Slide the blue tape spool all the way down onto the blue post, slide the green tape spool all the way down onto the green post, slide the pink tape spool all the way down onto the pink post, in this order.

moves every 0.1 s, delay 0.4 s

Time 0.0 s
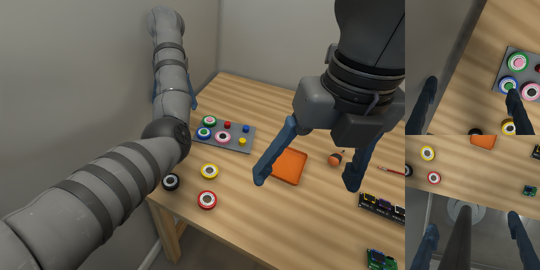C546 R541578303500600500600500493124e621531290 L477620408500600500598500479124e484583329

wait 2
Le494505501
Le489508502
L501501499501498500460
L505502498502494499460
L511503496504489499460e504516492
L519507494506485499500
L526510491507483499500
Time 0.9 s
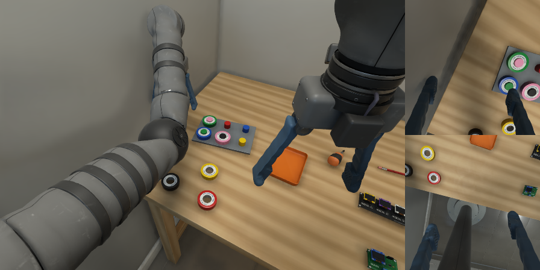C546 R541578303500600500600500493124e621531290 L477620408500600500598500480108e481585330

L532514488508482500500
L533517487508481500500
L533519487508481500500e504532479
L532521488507481501500e494532483
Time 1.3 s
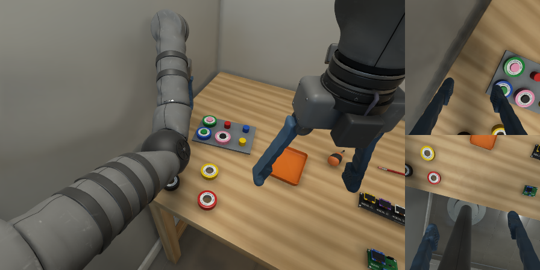C546 R541578303500600500600500493124e621531290 L484623405500600508600500498068e484592325

L529523489507482501500e493529484
L524522491507483501500e494524486
L517518493506484501500e495518489
L510512496505487501500e497512492
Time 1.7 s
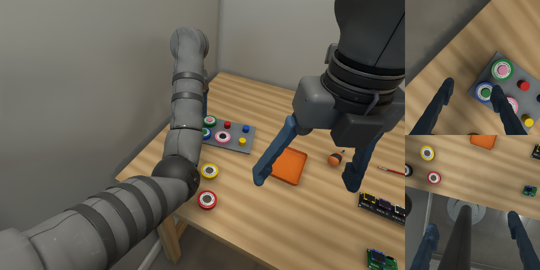C546 R541578303500600500600500493124e621531290 L495628401497599517598500519068e486603318

L505507498
hold
L500501500500499500500
L500500500
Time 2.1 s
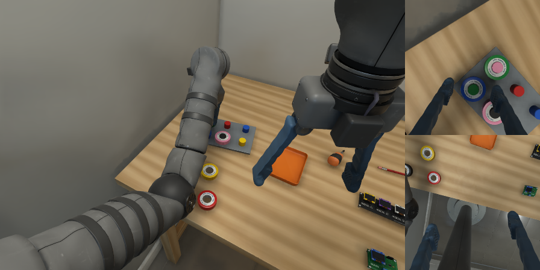C546 R541578303500600500600500493124e621531290 L501635399490597523592500538068e485610313

hold
L500501500
L500506500
L500510500
L500514500
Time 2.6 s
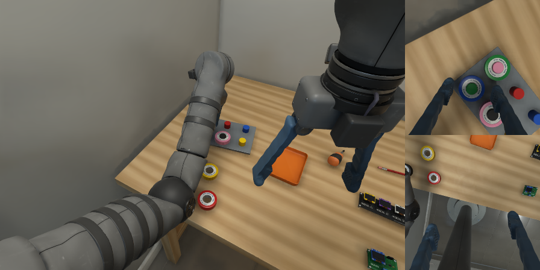C546 R541578303500600500600500493124e621531290 L502636399489597524591500541068e485611313

L500515500
L500514500e495507497
L500512500e491507499
L499509500e490506501
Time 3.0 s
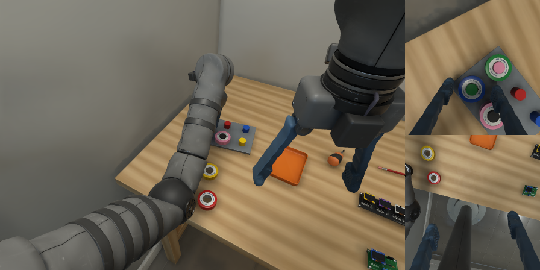C546 R541578303500600500600500493124e621531290 L502639399489597523591500541068e485612312

L499506500e491504501
hold
hold
hold
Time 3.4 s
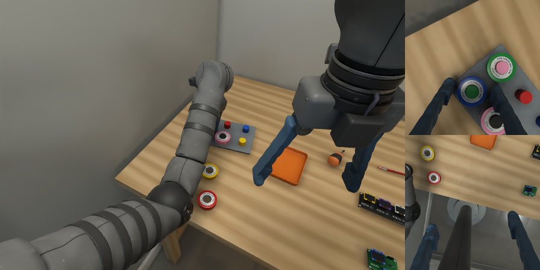C546 R541578303500600500600500493124e621531290 L502643399489597524591500541068e483614311

L500500500500500500476
hold
hold
hold
hold
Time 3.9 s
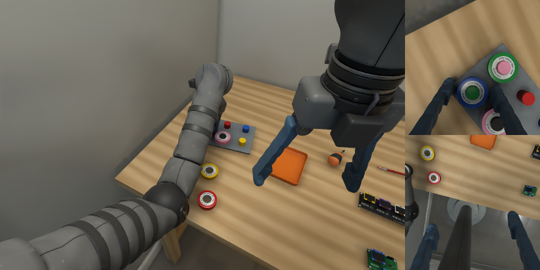C546 R541578303500600500600500493124e621531290 L502644399489597524591500541068e482614312

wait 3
L500498500
L500495500
L500491500
L500488500
L500484500
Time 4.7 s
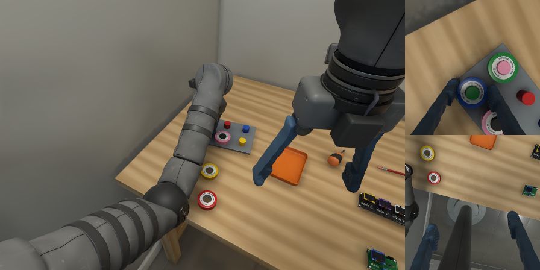C546 R541578303500600500600500493124e621531290 L502644399489597524591500541053e482614312

L501481500500501500500
L507480501500505500500
L516482503500511500500e503489508
L529484505500516500500e508485507
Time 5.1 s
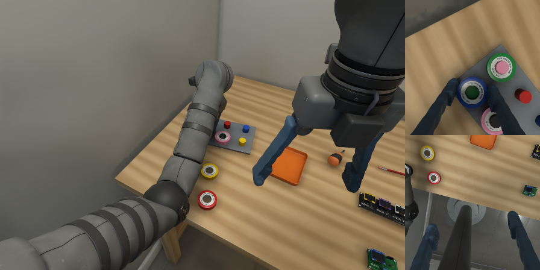C546 R541578303500600500600500493124e621531290 L502640399489597524591500541053e482613313

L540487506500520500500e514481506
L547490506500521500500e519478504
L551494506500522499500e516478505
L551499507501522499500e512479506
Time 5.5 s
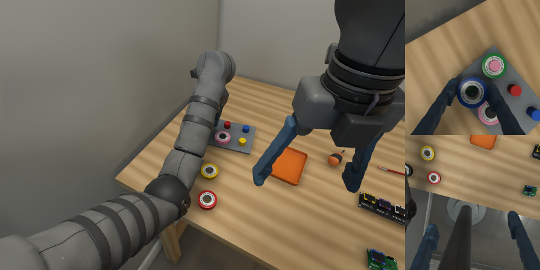C546 R541578303500600500600500493124e621531290 L505634399491597524594500533053e483609315

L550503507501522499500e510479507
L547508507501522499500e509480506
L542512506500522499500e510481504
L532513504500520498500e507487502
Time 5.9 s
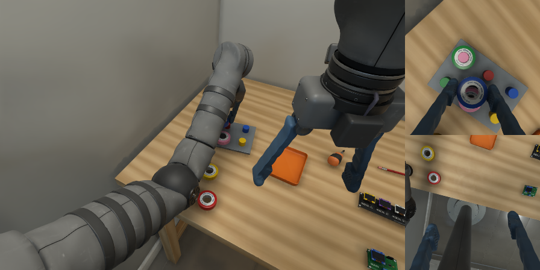C546 R541578303500600500600500493124e621531290 L524631402498597525600501505053e489601318

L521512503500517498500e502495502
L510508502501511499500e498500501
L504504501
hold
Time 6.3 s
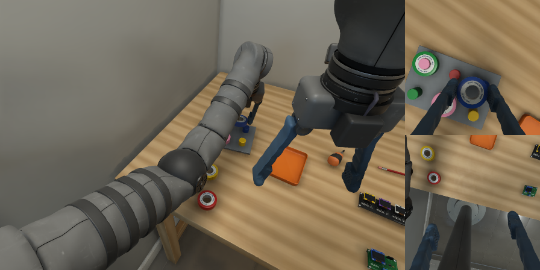C546 R541578303500600500600500493124e621531290 L537634404504597525598501481053e492593320

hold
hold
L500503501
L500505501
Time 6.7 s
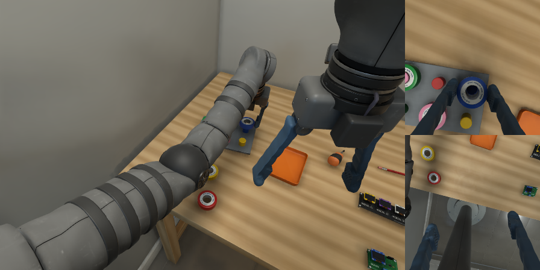C546 R541578303500600500600500493124e621531290 L541636404508597525595500469053e492593320

L500507501
L500506500
L500506500
L500505500
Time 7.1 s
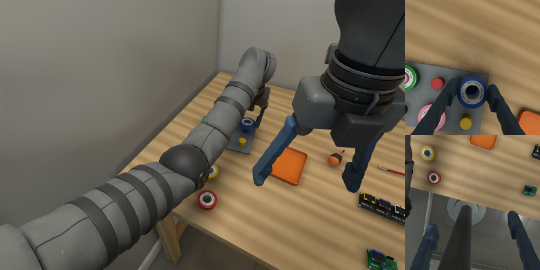C546 R541578303500600500600500493124e621531290 L541637405508597525595500469053e492593320

L500505499
L500505499
L500506499
L500507499
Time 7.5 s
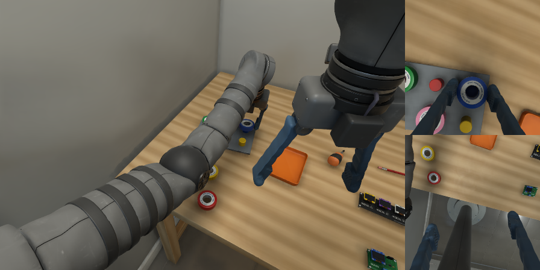C546 R541578303500600500600500493124e621531290 L541639405508597525595500469053e492594320

L500507500
L500507500
L500506500
L500507500e496502502
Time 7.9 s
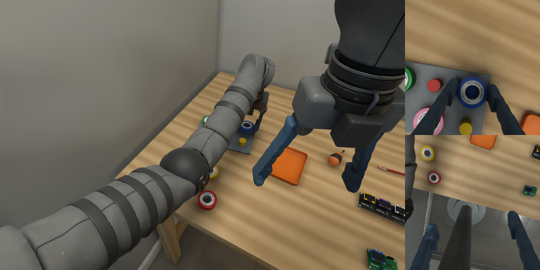C546 R541578303500600500600500493124e621531290 L541641404508597525595500469053e492595319

hold
hold
hold
hold
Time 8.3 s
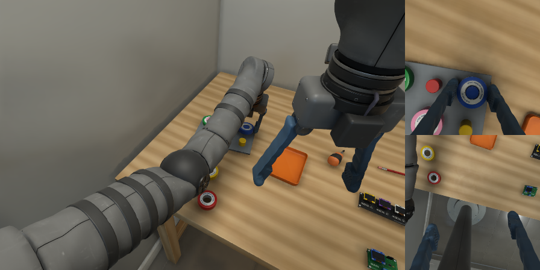C546 R541578303500600500600500493124e621531290 L542643404508597525595500469053e492595319

L500501500500500500515
hold
hold
L500501500
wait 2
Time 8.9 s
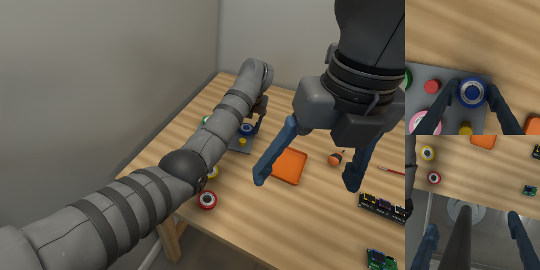C546 R541578303500600500600500493124e621531290 L541644404508596525595500469057e491596319

L500497500
L500492500
L500486500
L500481500
L496478501499503500500
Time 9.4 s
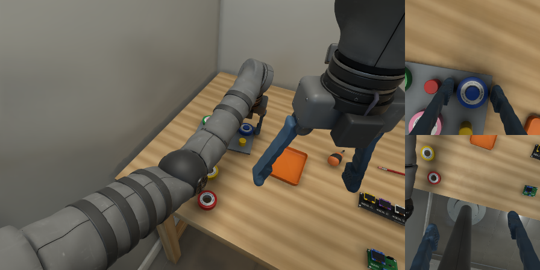C546 R541578303500600500600500493124e621531290 L541643404508596525595500469068e491596319

L489478504498508500500
L476480508498513501500
L462483512497517501500e471498518
L452488515497520501500e464499521
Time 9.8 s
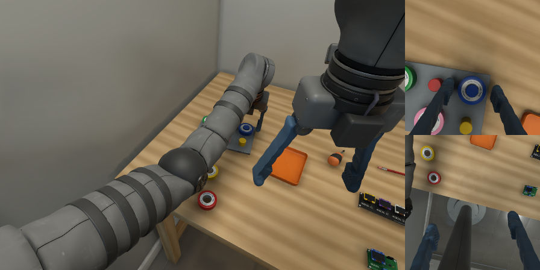C546 R541578303500600500600500493124e621531290 L541638404508597525595500468068e491594320

L447494517497521502500e461498521
L448501517497521502500e467497516
L451507516497521502500e475497512
L459512513497520502500e485496508
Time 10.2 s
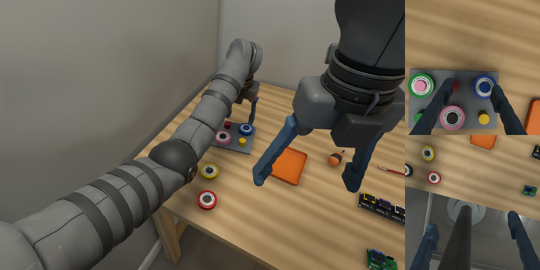C546 R541578303500600500600500493124e621531290 L530631408511597520587500451068e483593326

L472513508498518502500e492496505
L485510504499513502500
L493506502
L497502501500503501500
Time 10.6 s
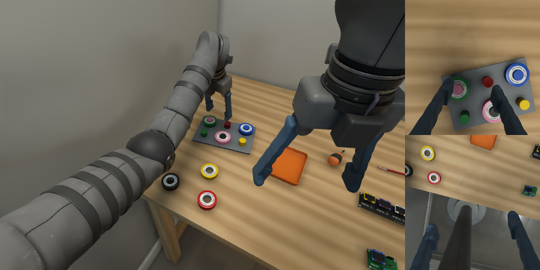C546 R541578303500600500600500493124e621531290 L512633414514598514572500430068e473592330

hold
L500500500500500500500
hold
L500503500
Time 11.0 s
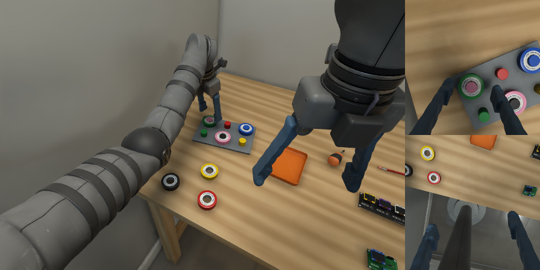C546 R541578303500600500600500493124e621531290 L508636415514598511563500422068e472591331

L500506500
L500511500
L501514500
L501515500
L500514500
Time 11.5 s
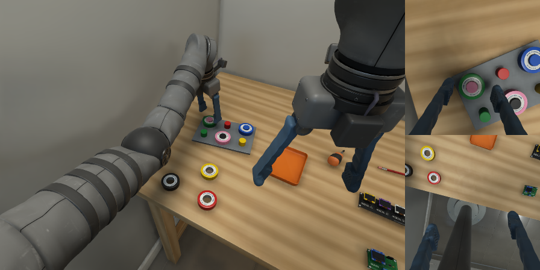C546 R541578303500600500600500493124e621531290 L508637415514598511563500422068e472592331

L500511500
L500508500
hold
L500502500
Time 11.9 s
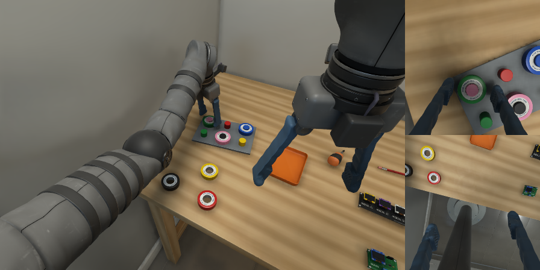C546 R541578303500600500600500493124e621531290 L508641415514598511563500422068e472593330

hold
L500500500500500500476
hold
hold
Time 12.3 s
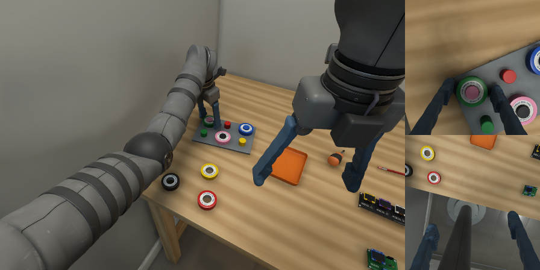C546 R541578303500600500600500493124e621531290 L508644415514598511563500422068e473594330

hold
hold
hold
hold
hold
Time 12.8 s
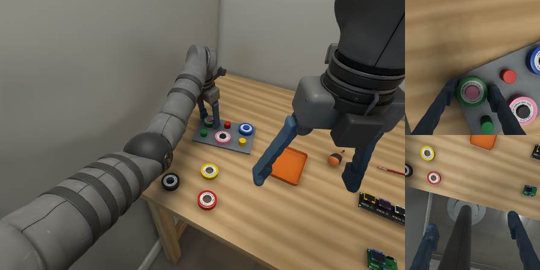C546 R541578303500600500600500493124e621531290 L508644415514598511563500422053e473594330

L500498500
L500496500
L500492500
L500488500
L500484500
L500481499500501500500
L498481495500504500500
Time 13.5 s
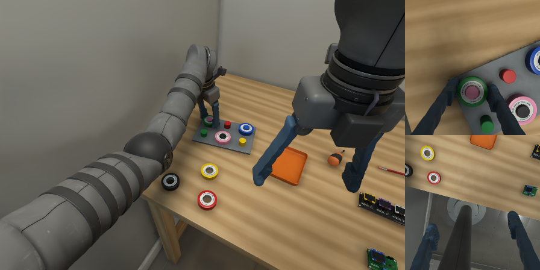C546 R541578303500600500600500493124e621531290 L508642415514598511563500422053e473594330

L496484488500509500500
L492489478499513500500
L489494470499515500500
L489500466499517500500
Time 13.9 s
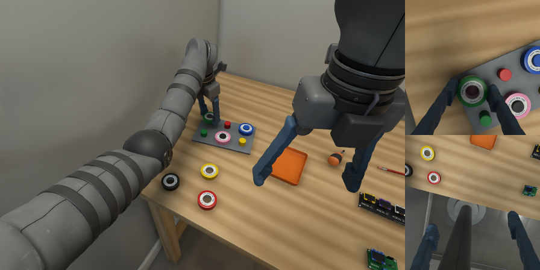C546 R541578303500600500600500493124e621531290 L508637414514598511562500422053e472592331

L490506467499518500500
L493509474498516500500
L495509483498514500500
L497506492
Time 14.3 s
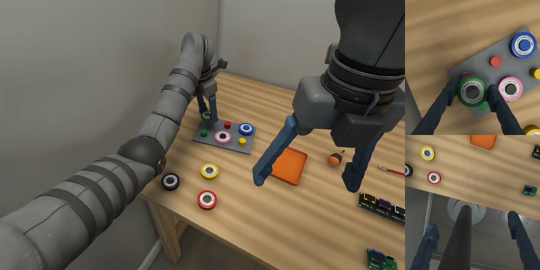C546 R541578303500600500600500493124e621531290 L505633407515598510550501414053e465602328

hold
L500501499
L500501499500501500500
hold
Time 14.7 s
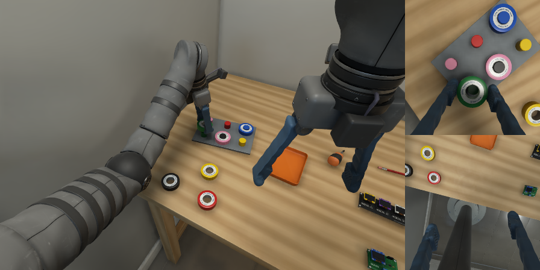C546 R541578303500600500600500493124e621531290 L503636398516599506533500406053e459607327

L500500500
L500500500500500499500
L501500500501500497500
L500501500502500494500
